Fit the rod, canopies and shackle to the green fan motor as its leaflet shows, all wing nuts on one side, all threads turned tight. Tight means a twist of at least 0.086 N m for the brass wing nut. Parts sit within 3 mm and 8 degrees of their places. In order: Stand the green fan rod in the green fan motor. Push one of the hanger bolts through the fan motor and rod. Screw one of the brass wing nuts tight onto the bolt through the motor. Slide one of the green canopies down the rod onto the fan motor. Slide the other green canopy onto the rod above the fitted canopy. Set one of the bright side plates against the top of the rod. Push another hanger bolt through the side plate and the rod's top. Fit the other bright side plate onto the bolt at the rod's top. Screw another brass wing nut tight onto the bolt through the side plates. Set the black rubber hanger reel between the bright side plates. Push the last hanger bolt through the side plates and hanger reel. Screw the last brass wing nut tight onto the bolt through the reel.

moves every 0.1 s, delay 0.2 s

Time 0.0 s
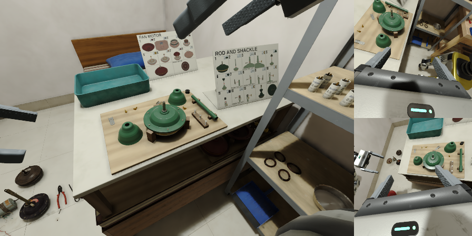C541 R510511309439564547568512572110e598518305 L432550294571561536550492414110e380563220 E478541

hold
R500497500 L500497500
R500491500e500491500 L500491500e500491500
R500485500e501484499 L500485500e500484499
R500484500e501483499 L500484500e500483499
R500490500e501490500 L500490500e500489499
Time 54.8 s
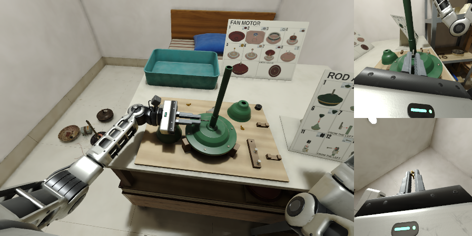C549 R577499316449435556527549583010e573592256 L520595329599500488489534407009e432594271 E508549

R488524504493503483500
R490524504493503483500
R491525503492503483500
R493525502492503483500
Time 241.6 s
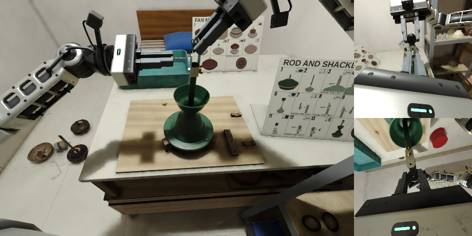C549 R510536332436577496506500400026e589529288 L498541331600500505505534406009e394565280 E508549

R499501500
R499501500
R499502500500500503500
R500503500500500508500
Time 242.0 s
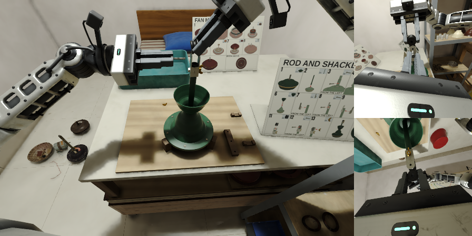C549 R510536332437577497505500400026e589529288 L498541331600500505505534406009e394565280 E508549

R501503501500500513500
R502504501499500514500
R502503500499500511500
hold
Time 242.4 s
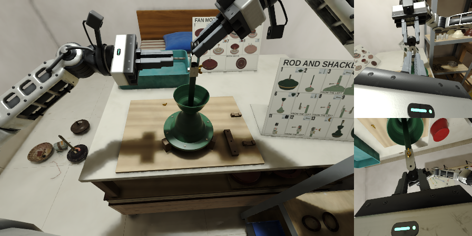C549 R510537332427568497505501400026e591534287 L498541331600500505505534406009e394565280 E508549

R500500500
hold
hold
R500503500 L502500501
R499506499 L504500501
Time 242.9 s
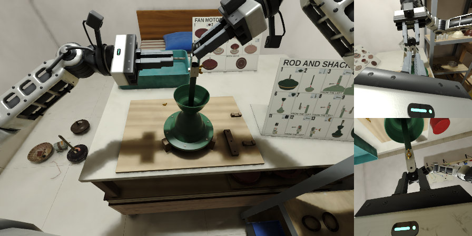C549 R510538332422563496505500400026e593538285 L498541331600500505505534406009e394565280 E508549

R500508500 L505500500
R500508500 L505500500
R500507500
R500506500
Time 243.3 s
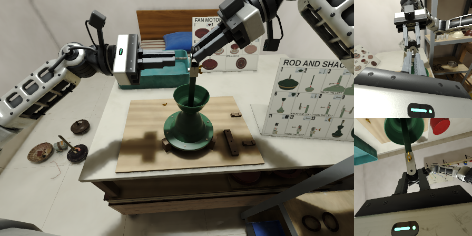C549 R510540332422563496505500400026e594540285 L499541331600500505505534406009e395565281 E508549

hold
R500501500
hold
hold
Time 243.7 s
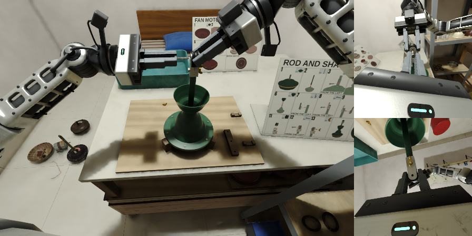C549 R510542332422563496505500400026e594540284 L500541331600500505505534406009e395565281 E508549

L501500500501500498500
L501500500501500497500
hold
L500499500500500499500
hold
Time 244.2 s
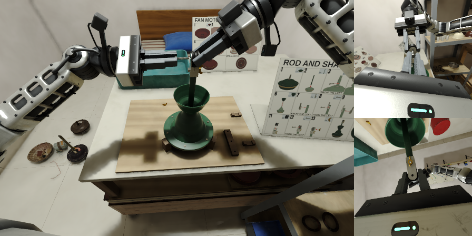C549 R510542332422563496505500400026e594540284 L500541331600498506506535406009e396566281 E508549

L501500500
hold
L502500500
L503500500
L503500500
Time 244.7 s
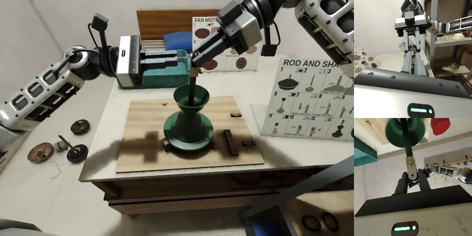C549 R510542332422563496505500400026e594540284 L500541331600497506506534406009e396567281 E508549

L502500501
L502500501
L503500500
L504500500
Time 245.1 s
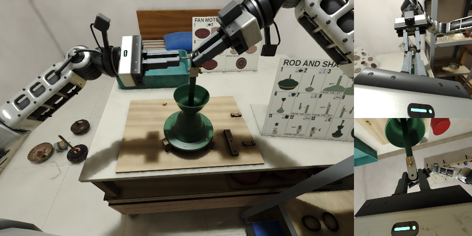C549 R510542332422563496505500400026e594540284 L501541331600497505506534406009e397567281 E508549

L505500500
L506500501
L506500501
L506500501
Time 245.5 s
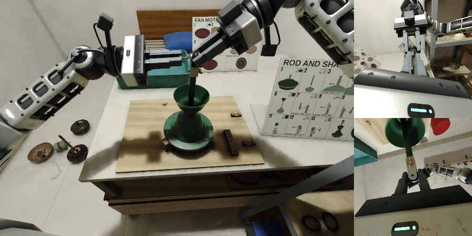C549 R510542332422563496505500400026e594540284 L503541331600497505506535406009e398567282 E508549

L506500500
L506500500
L505500500
L505500501
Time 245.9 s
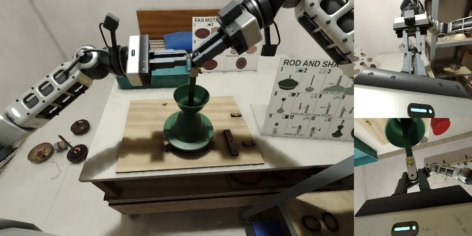C549 R510542332422563496505500400026e594540284 L506541332600497505506535406009e400567284 E508549

L506500501
hold
hold
hold
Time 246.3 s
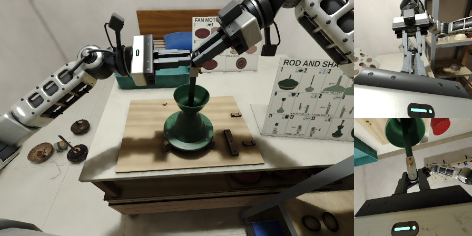C549 R510542332422563496505500400026e594540284 L508541332600497505506534406009e401567285 E508549

R499500500500500500514 L501500500500500500521
hold
hold
hold
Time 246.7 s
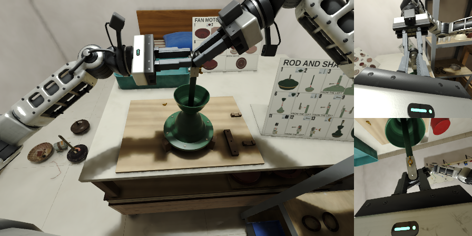C549 R510542332422562496505500400039e594540284 L508541332600497506506534406030e401567285 E508549

R504497500 L495500499
R513490500 L483501499
R520482503 L472505502498499502500
R522477508 L466513507496497507500
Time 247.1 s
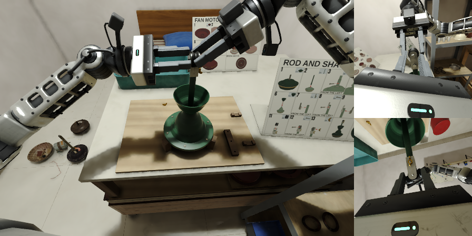C549 R511541332422563496505500400040e594540284 L507541332600497505506534406030e401567285 E508549

R513480516 L466520513494495511500
R492490526 L469524516493494513500
R474498533 L471525517493494514500
R468500535 L471526518492493514500
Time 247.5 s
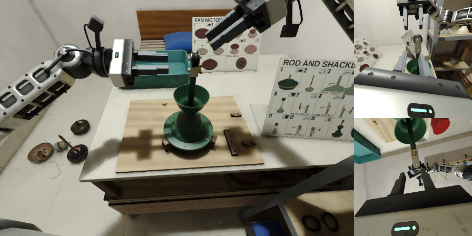C549 R518533337422562496505500400040e595535285 L493547336599509511508529405030e392563279 E508549

R475500528 L471526517492493514500
R487500514501500500500 L472525517493493514500
R496501504 L472525516493494514500
R500501501 L472525516492494514500
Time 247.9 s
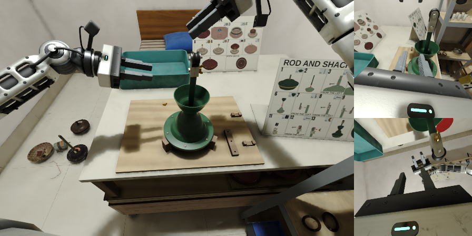C549 R507533349422563496506500400040e579529292 L480558343593531518512520403030e387556277 E508549

L476520513494495511500
L487510507497497506500
hold
hold
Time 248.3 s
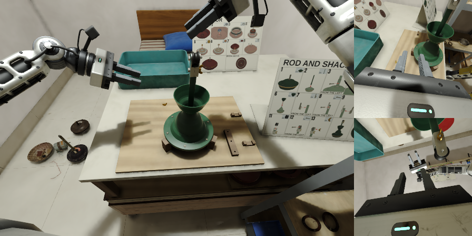C549 R507533350422563496506501400040e578529293 L470568349585548521517513402030e385551277 E508549

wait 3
L501499501
hold
L500500500
hold
